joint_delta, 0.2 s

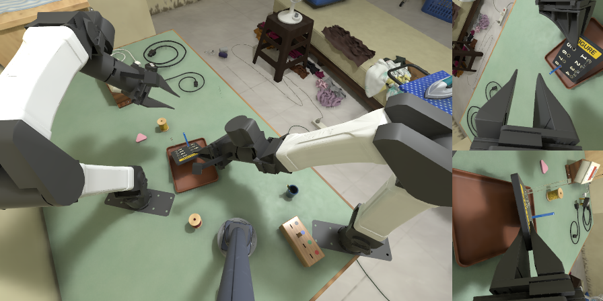R joints 67 11 133 -20 89 109, 202 152 77, 30 77 -56, 50 37 78, 7. L joints -14 -25 114 76 53 54, 263 216 218, 35 -53 -77, -78 29 -55, 30. Camera -85 11 595, 51 10 -85, 19 -98 0

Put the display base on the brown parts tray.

R500512507479500505493
